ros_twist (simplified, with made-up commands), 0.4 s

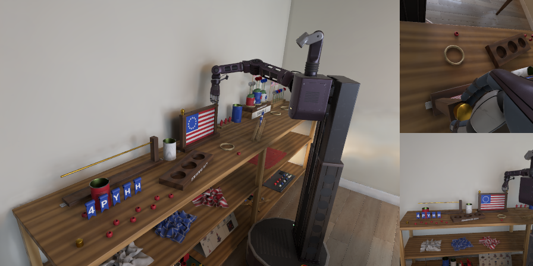R 558 -320 267, 6 -42 -91, -13 90 -42, 32, tips 13 17 105, 17 61 105, 3 62 106, -11 62 102, -23 64 92. Base. Camera 391 1397 701, 15 -92 -37, -98 -17 3

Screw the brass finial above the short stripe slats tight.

twist: {linear: {x: -0.001, y: -0.005, z: 0.001}, angular: {x: 0.01, y: -0.02, z: 2.03}}
gripper: {position: 0.032}
thumb: {thumb_x: 0.000, thumb_y: 0.000, thumb_z: 0.000}
index: {index_x: 0.000, index_y: 0.000, index_z: 0.000}
middle: {middle_x: 0.000, middle_y: 0.000, middle_z: 0.000}
ring: {ring_x: 0.000, ring_y: 0.000, ring_z: 0.000}
little: {little_x: 0.000, little_y: 0.000, little_z: 0.000}
cmd_vel: {linear: {x: 0.000, y: 0.000}, angular: {z: 0.000}}
